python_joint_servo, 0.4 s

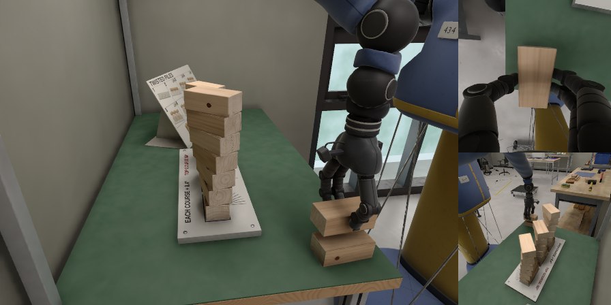R joints 109 2 -118 114 -58 6 -66, 568 140 112, 0 0 -100, -10 -100 0, 55, tips 0 -39 176, 15 39 178, -15 39 178. Torso joints 645. Base. Camera 961 539 486, -29 -86 -43, -95 32 0
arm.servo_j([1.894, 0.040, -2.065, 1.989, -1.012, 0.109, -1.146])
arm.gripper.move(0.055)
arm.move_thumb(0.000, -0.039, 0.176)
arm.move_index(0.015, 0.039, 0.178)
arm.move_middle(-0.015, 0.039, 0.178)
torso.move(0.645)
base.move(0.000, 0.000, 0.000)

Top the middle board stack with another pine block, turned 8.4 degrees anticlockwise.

arm.servo_j([1.975, 0.183, -2.033, 2.113, -1.053, 0.157, -1.056])
arm.gripper.move(0.040)
arm.move_thumb(0.000, -0.025, 0.173)
arm.move_index(0.015, 0.027, 0.176)
arm.move_middle(-0.015, 0.027, 0.176)
